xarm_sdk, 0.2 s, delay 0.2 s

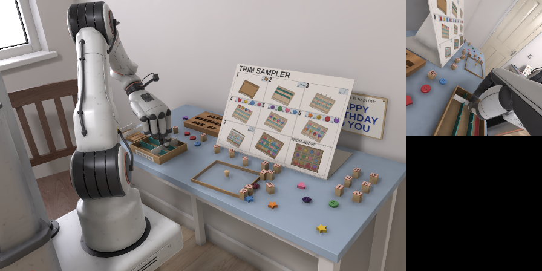R 437 247 48, -3 -13 -99, -12 -98 13, 0, tips 22 57 177, 24 76 178, 9 64 89, -15 61 79, -31 59 72. Base. Camera -289 -693 623, 63 64 -43, 68 -73 -8
arm.set_servo_cartesian([436.8, 246.8, 47.5, 172.3, 0.5, -7.2])
arm.set_gripper_position(0)
arm.move_thumb(22.2, 57.3, 176.5)
arm.move_index(24.1, 75.6, 178.3)
arm.move_middle(9.2, 63.9, 88.6)
arm.move_ring(-14.7, 61.1, 79.4)
arm.move_little(-31.2, 59.0, 72.1)
base.move(0.0, 0.0, 0.0)

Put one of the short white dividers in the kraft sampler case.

arm.set_servo_cartesian([437.6, 247.3, 42.3, 172.4, 0.2, -7.2])
arm.move_thumb(23.7, 66.1, 174.0)
arm.move_index(25.1, 67.0, 174.6)
arm.move_middle(9.2, 63.9, 88.4)
arm.move_ring(-15.0, 61.6, 79.0)
arm.move_little(-30.5, 58.9, 72.1)
base.move(0.2, 0.1, 0.0)
